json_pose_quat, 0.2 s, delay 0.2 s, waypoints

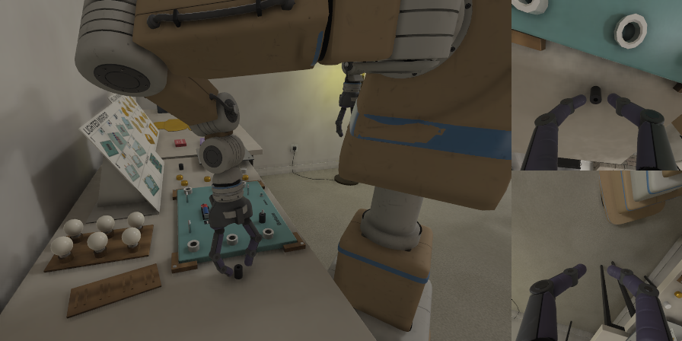R 238 -386 171, 0 0 -100, 31 95 0, 29, tips 0 -23 146, 0 23 147. L 243 271 30, -20 7 -98, -35 -94 0, 30, tips 0 24 146, 0 -23 147. Base. Camera -23 611 425, 51 -77 -39, -83 -56 1
{"right": {"position": [0.238, -0.386, 0.171], "rotation": [0.002, 0.155, 0.988, 0.002], "gripper": 0.029, "thumb": [0.000, -0.023, 0.146], "index": [0.000, 0.023, 0.147]}, "left": {"position": [0.243, 0.271, 0.030], "rotation": [0.019, -0.979, 0.177, 0.103], "gripper": 0.030, "thumb": [0.000, 0.024, 0.146], "index": [0.000, -0.023, 0.147]}, "base": [0.000, 0.000, 0.000]}

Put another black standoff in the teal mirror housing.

{"right": {"rotation": [0.003, 0.149, 0.989, 0.002], "thumb": [0.000, -0.024, 0.146], "index": [0.000, 0.023, 0.146]}, "left": {"position": [0.244, 0.271, 0.023], "rotation": [0.018, -0.979, 0.177, 0.101], "gripper": 0.029, "index": [0.000, -0.023, 0.146]}, "base": [0.000, 0.000, -0.001]}
